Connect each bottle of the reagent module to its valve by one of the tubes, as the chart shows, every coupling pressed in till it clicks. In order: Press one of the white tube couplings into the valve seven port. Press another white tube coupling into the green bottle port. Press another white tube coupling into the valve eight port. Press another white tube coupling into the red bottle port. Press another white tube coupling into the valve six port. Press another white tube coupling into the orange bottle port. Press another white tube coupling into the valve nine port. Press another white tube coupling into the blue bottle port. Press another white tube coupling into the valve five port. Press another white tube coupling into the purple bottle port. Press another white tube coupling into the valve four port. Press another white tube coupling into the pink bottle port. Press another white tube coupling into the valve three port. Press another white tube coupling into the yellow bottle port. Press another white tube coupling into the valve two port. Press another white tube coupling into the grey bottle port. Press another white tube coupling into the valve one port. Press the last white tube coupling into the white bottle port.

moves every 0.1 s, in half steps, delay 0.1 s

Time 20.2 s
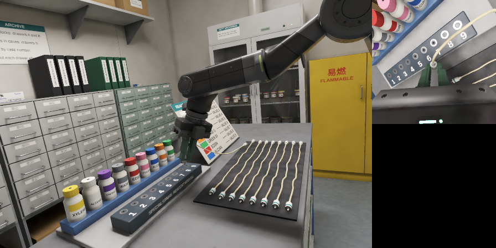C511 R491564418463593507582529550014e578483353

R479500521532478508500
R479504519532480508500
R481508519530480508500
R483512517530478508500
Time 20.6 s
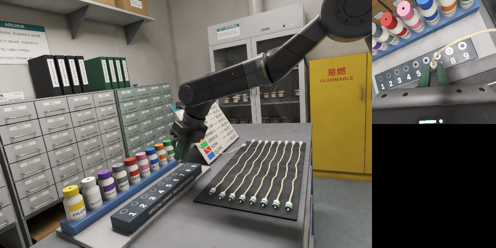C511 R486565422456587522571519568014e578482352

R483514515532478508500
R485516511530480508500
R487514509528482505500
R492512506520486505500
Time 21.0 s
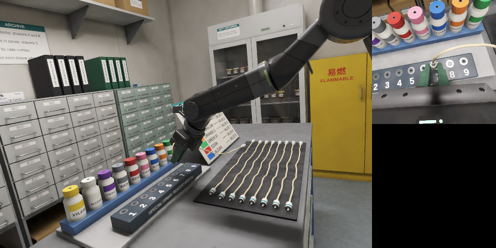C511 R482568425448580531560508580014e577483352

R494508504514490505500
hold
hold
R502498498500500500500
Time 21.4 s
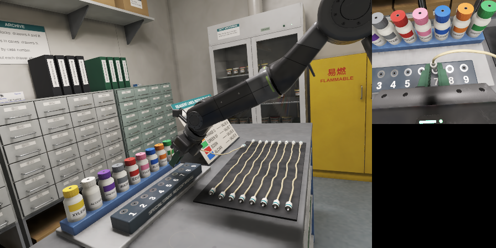C511 R481570427443574536553500585014e576483352

hold
R502500498
R504506498
R504514500
R504518500
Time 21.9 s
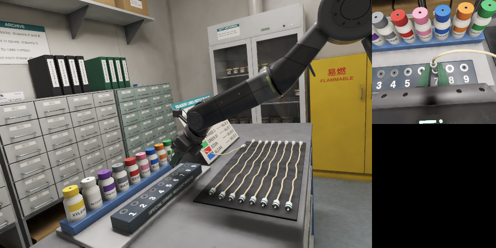C511 R481571426443574536553500585014e576483352

R502518500
R502518500
R502518498
R502518498
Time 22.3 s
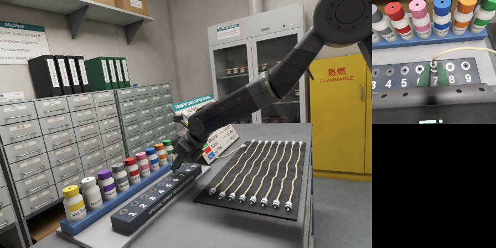C511 R481574427443574535553500585014e574485353

R502522496
R502526496
R502530496
R502530496
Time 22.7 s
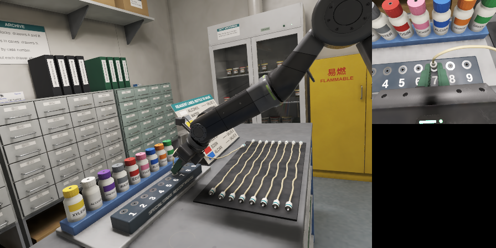C511 R481577427442573537553500585014e574485353

hold
R502508496
R502498496
R502496496
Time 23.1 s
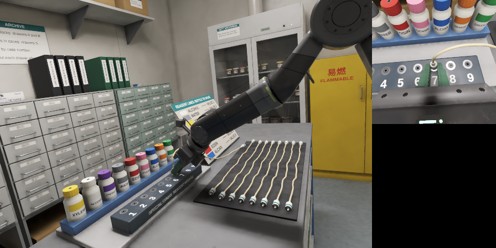C511 R481578427442573537553500585014e573485353

hold
hold
R502496496500500500510
R502496496500500500509
hold
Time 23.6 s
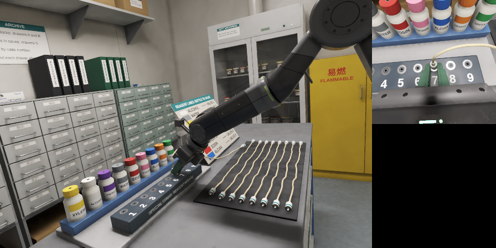C511 R481578427443574536553500585014e573485353

hold
hold
hold
R504494498
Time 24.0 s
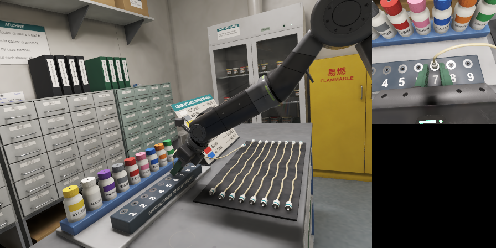C511 R481578426443574536553500585023e573485353

R510486497
R524476497500496496500
R538464500501494488500
R548460507501490482500
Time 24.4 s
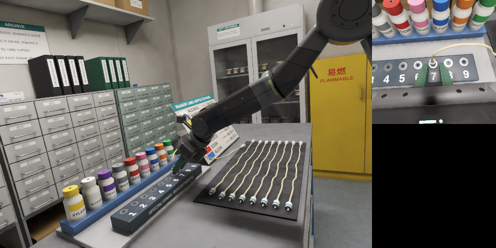C511 R485574426444575535552498586023e576484352

R555462515501486476500
R559470525502484470500
R556476533502482468500
R556482541500482468500
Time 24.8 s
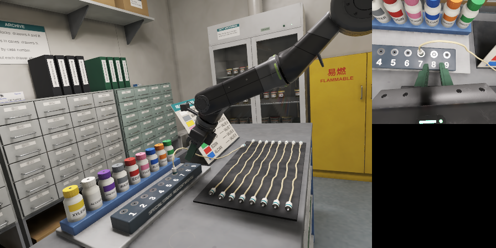C511 R496567430456585531541488591023e582480352

R554488545500482468500
R552490547502482468500
R552494549504482466500
R551496551502482466500
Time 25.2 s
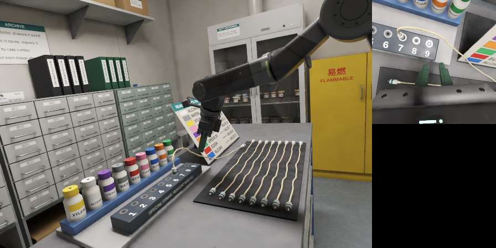C511 R506565439471592527526481595023e582482357

R549498553502482468500
R547498555502482468500
R547500553502482468500
R547502555502482468500
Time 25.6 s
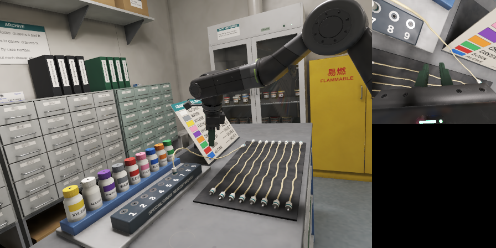C511 R518564453493597525505475597023e578487365

R547504555504482468500
R545506554504482468500
R545504556502482468500
R543506556502482468500
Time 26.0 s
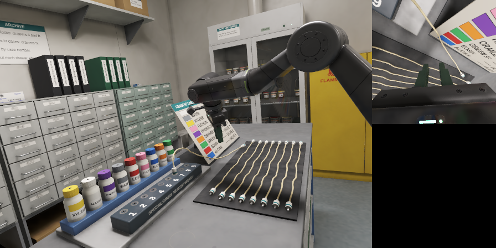C511 R528565465513595527485475596023e574494374

R543508556504482468500
R543508556504482468500
R541510556502482468500
R541512556502482468500
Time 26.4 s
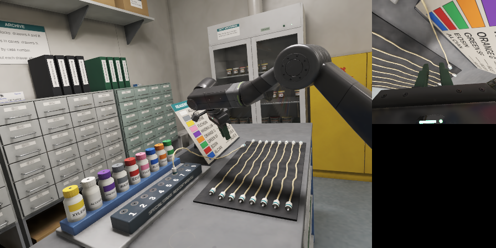C511 R537567478531590531466480592023e570504382

R541512556504482468500
R539514556504482468500
R539518554504480468500
R537522552504482468500
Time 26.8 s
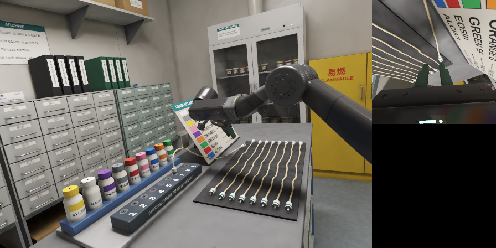C511 R545571491547580538450488586023e567514391

R534524546504484470500
R526524535501486476500
R521518523501488482500
R511510511503492490500
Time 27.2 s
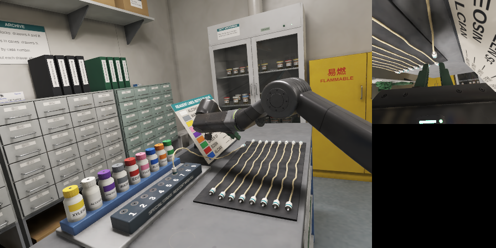C511 R552576500557569545439499579023e566522397

R504502502502498496500
hold
R500498496500500500500
R500498496
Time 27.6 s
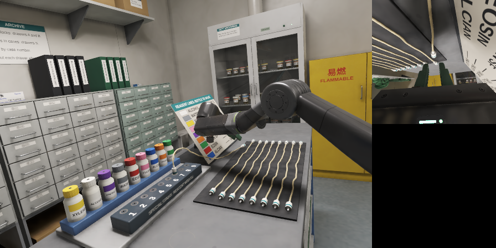C511 R553577501558567546437500578023e566524398

R508502502
R521510513500498500500
R531520520
R533530522500498500500
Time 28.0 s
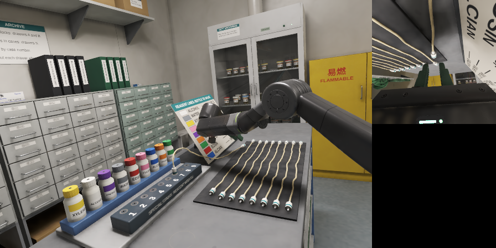C511 R556579504558567547437500577023e567524398

R525534517
R514532507500498500500
R504526500
R502518498
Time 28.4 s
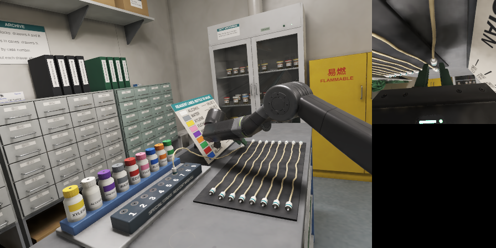C511 R560586507557567547436501577023e569526401

R502510498
hold
hold
R500498498502500500477
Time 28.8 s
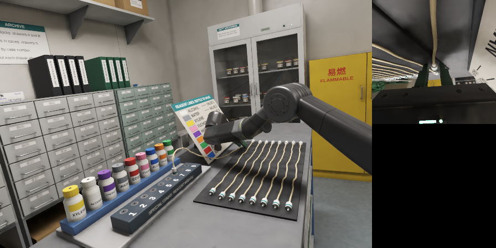C511 R560589507557567547436501577023e569526402

hold
hold
hold
hold
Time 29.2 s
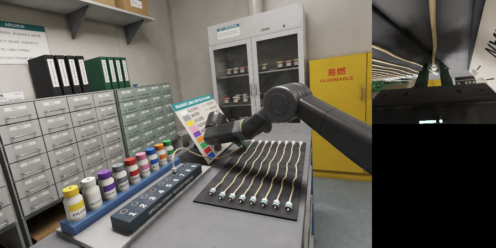C511 R560589507557567548436500577023e569526402

hold
hold
hold
R498484494500502504500
R494470492499504510500
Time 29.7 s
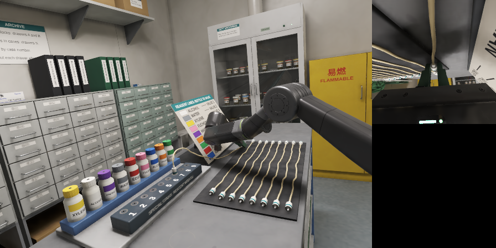C511 R560589507557567548436500577013e569526402

R487456487499510516500
R477448481499514522500
R467444474499516528500
R462446470498518530500
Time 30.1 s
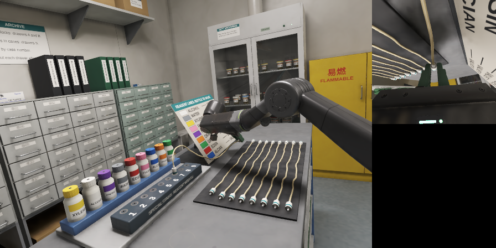C511 R556579504551575543443492582013e570523400

R456452466498520530500
R450456463498520532500
R448458463498518532500
R446462463498518532500
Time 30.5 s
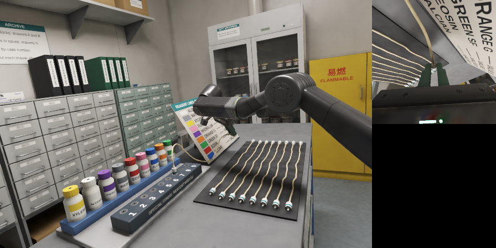C511 R546569497538586536458481589013e569519397

R442466461498520532500
R442468461498520532500
R442470461498518532500
R440470461498518530500
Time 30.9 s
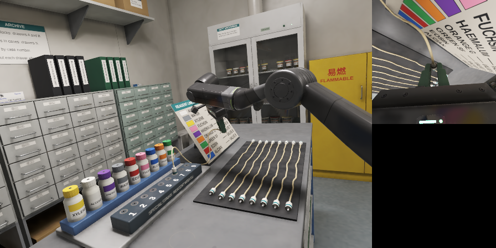C511 R534562489521593530477475594013e568516393

R438472461500518530500
R438476461500518532500
R438474461498520532500
R436474463498520532500
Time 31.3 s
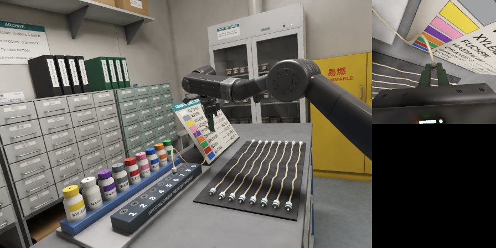C511 R520557481503596528497472596013e567511388

R434478464498518532500
R436478465498518532500
R434480464498518532500
R434480466500518532500
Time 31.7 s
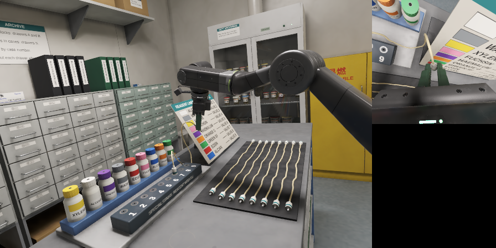C511 R505552474485595527517475595013e567506383

R432482468500518532500
R431482470498518532500
R429486474498518532500
R429490478500518532500
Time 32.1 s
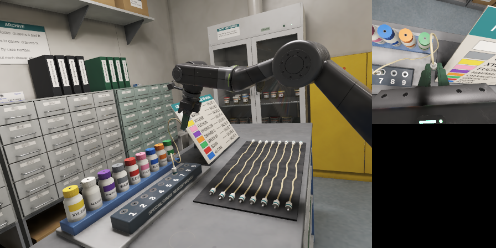C511 R490549467467590530535483592013e567502377

R432496490500518532500
R438502503498518530500
R451510517499518528500
R469512526501514526500
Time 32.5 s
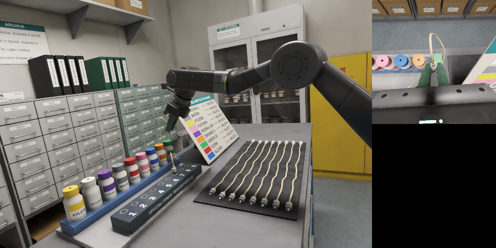C511 R476549466452581534551493586013e564503375

R487512525501510518500
R497506518499506512500
R500502508
hold
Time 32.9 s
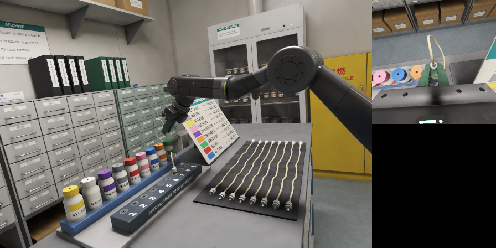C511 R473552472445575538557500582013e563505377

R502498498502500500500
hold
hold
R500498498
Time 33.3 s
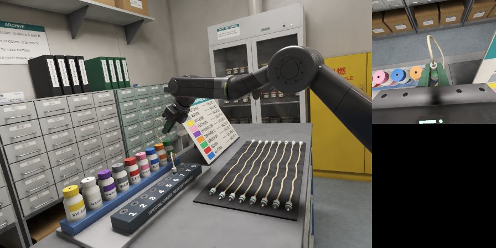C511 R473552472445574538557500582013e564504377

hold
R500506498
R502518496
R502524496
R502522498
R502520498
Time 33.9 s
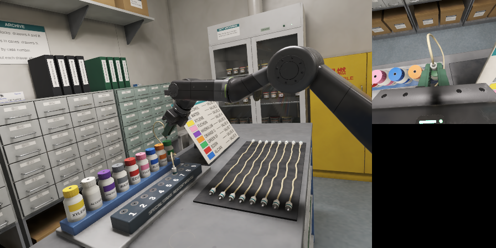C511 R473555471445574538557500582013e564505377

R502518496
R502524496
R502530496
R502530496
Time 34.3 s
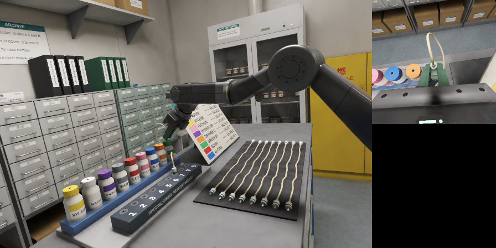C511 R473558472444573539557499582013e564504377

R500530498
R500522498
R500508498
R502496496
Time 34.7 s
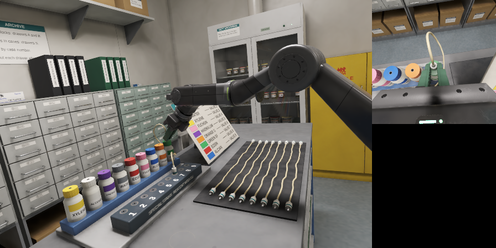C511 R473559472444573540557499582013e564504377

R502494496
hold
hold
R502494496500500500510
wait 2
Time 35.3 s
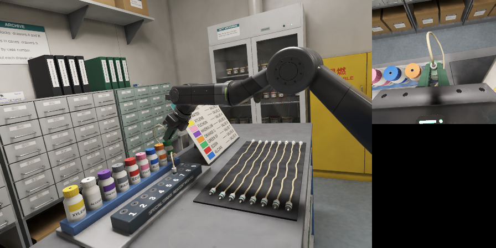C511 R473559472445574538557500582013e563505377

hold
hold
hold
R504496496
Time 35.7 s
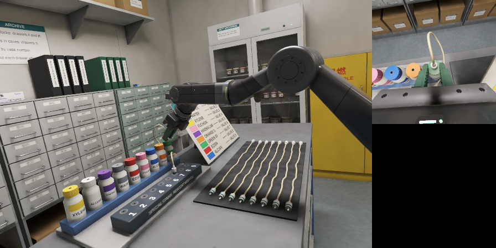C511 R473558471445574538557500582023e563505377

R511488491498502500500
R519478485492506500500
R527472477486510497500
R536472470478514495500
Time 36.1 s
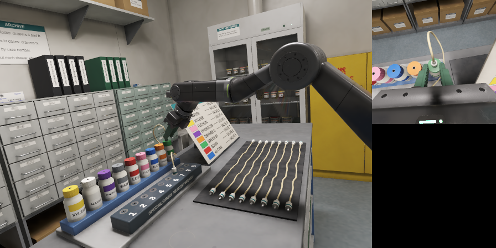C511 R475556470446575537559502581023e565503376

R538474466472518495500
R538480464470522492500
R536486462468522492500
R536490460468522494500
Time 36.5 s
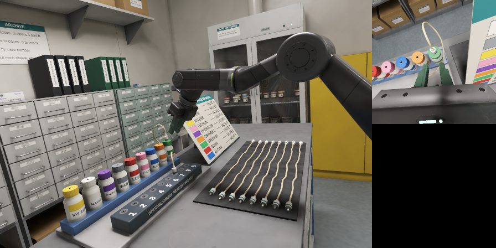C511 R483551463454584529569513571023e568499374

R538496460468522494500
R538498458468522492500
R538502458468520492500
R536506458468520492500
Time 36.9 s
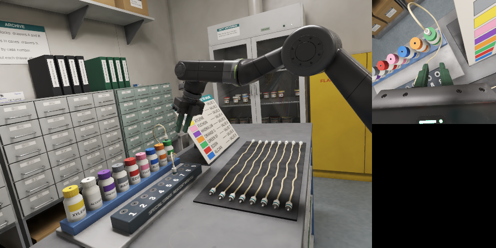C511 R490550455462591515581525554023e571496372

R534510458468522494500
R532512456468522494500
R532514456468522492500
R532516456468520492500
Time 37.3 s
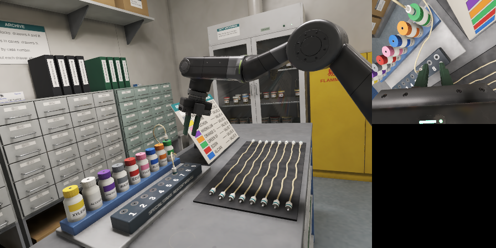C511 R498552446467595499589531533023e573494372

R530518458466520494500
R530518458468522494500
R528520457468522492500
R524520457468522492500
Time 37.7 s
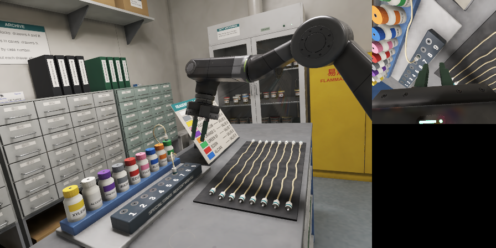C511 R504556438470594483594532513023e576492372

R524524461468522492500
R524524461468520494500
R522526461468520494500
R518528461468522494500
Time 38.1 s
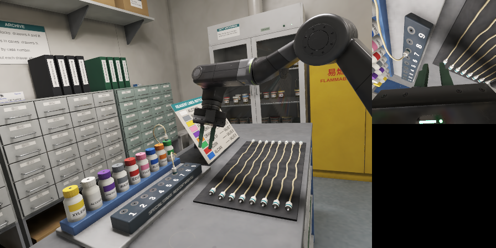C511 R510562428471589464596526488023e578492373

R516530461468522494500
R516530463468522492500
R512530465468522492500
R508532466470520494500
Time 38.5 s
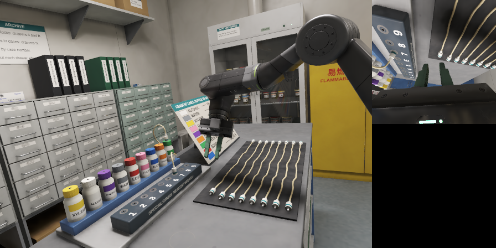C511 R513568421469581451594518469023e580492375

R506532470472520495500
R503526476476516495500
R501518484482512497500
R499512490490508499500
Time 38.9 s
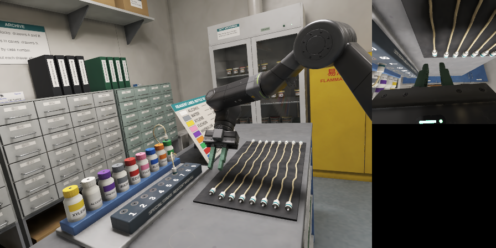C511 R514575414464570438588503452023e580494378

hold
hold
hold
R493506484500498500500
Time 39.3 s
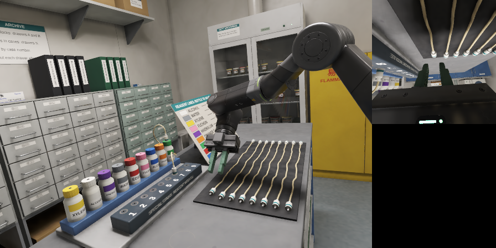C511 R514577413462567436586500448023e580494379

R486514469
R480526463500496500500
R482534467
R489536477
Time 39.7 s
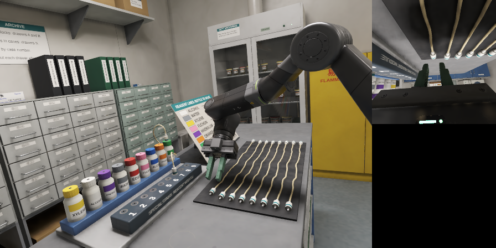C511 R511582408463567435587500450023e578494378

R495528490
R500522496
R500516498
R502508498
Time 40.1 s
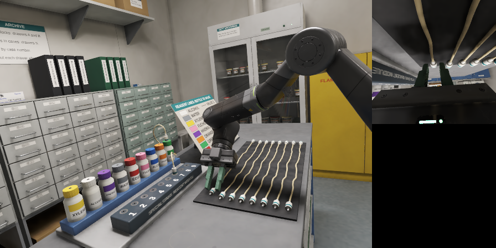C511 R510588406463567435587500450023e576496378

hold
hold
R500498500500500500477
hold
hold
